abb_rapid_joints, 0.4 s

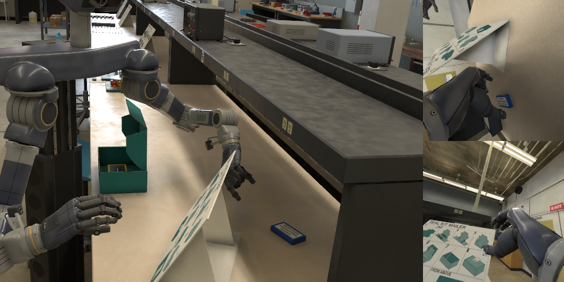R joints 76 27 -39 81 126 -81 -59, 467 -312 1116, 46 85 -25, 41 5 91, 52, tips 15 13 124, 21 80 125, 4 80 125, -12 81 121, -27 82 109. L joints 83 57 -87 113 70 -60 -80, 479 258 988, 65 20 -73, -8 98 20, 58, tips 15 3 125, 15 -97 126, 6 -43 74, -10 -40 66, -21 -39 59. Torso joints 631. Base. Camera 1129 -957 1623, -51 79 -33, 82 56 7
T_ROB_R: MoveAbsJ [75.8,27.3,-38.7,81.1,125.9,-81.3,-59.3], vmax, fine, tool0;
T_ROB_R: g_MoveTo 51.8;
T_ROB_R: Set_thumb [14.8,13.4,124.3];
T_ROB_R: Set_index [20.9,80.3,125.4];
T_ROB_R: Set_middle [4.2,80.1,124.9];
T_ROB_R: Set_ring [-12.3,80.9,121.3];
T_ROB_R: Set_little [-27.3,82.3,109.0];
T_ROB_L: MoveAbsJ [83.2,57.1,-87.1,112.8,69.8,-60.0,-80.4], vmax, fine, tool0;
T_ROB_L: g_MoveTo 58.3;
T_ROB_L: Set_thumb [14.6,3.2,124.6];
T_ROB_L: Set_index [14.7,-96.8,125.5];
T_ROB_L: Set_middle [6.1,-43.4,74.2];
T_ROB_L: Set_ring [-9.6,-40.3,65.8];
T_ROB_L: Set_little [-21.0,-38.9,59.5];
Set_torso [630.9];
Set_base [0.0,0.0,0.0];

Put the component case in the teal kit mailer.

T_ROB_R: g_MoveTo 52.2;
T_ROB_R: Set_thumb [14.8,12.9,124.4];
T_ROB_R: Set_index [20.9,80.5,125.4];
T_ROB_R: Set_middle [4.2,80.3,125.0];
T_ROB_R: Set_ring [-12.3,81.0,121.3];
T_ROB_R: Set_little [-27.4,82.5,109.0];
T_ROB_L: MoveAbsJ [67.9,58.6,-81.9,88.5,84.4,-59.6,-104.2], vmax, fine, tool0;
T_ROB_L: g_MoveTo 57.9;
T_ROB_L: Set_index [14.7,-96.7,125.5];
T_ROB_L: Set_middle [6.1,-43.4,74.3];
T_ROB_L: Set_ring [-9.7,-39.6,65.2];
T_ROB_L: Set_little [-20.7,-38.9,59.5];
Set_base [0.2,0.0,0.0];
